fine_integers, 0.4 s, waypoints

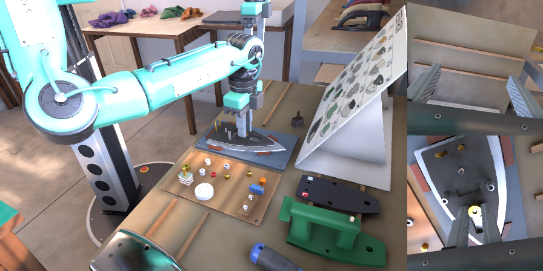R 494 -213 845, 1 -1 -100, 45 89 0, 17. L 516 44 987, -1 0 -100, 33 94 0, 91. Base. Camera 527 -794 1254, -20 79 -58, 98 17 -11
49357,-21310,84517,7322,30450,-70,1712,51556,4391,98681,-5211,-30880,-15,9117,0,0,0

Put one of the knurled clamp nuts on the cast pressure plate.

49029,-21172,84416,20397,23911,-101,1375,51551,4381,98701,-5213,-30884,-23,9117,-10,-1,-1
